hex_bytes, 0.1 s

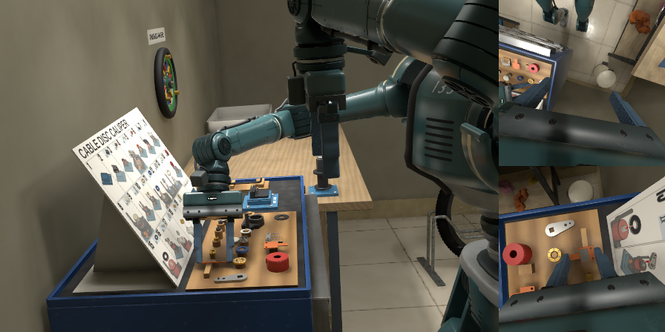R -100 440 1003, -3 87 -49, -100 -4 -1, 46. L 87 203 771, 0 100 0, 1 0 -100, 110. Base. Camera 466, -2 26 97, 100 8 0

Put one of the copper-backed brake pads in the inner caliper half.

800800800800800800AE5800800800800800800000800800800
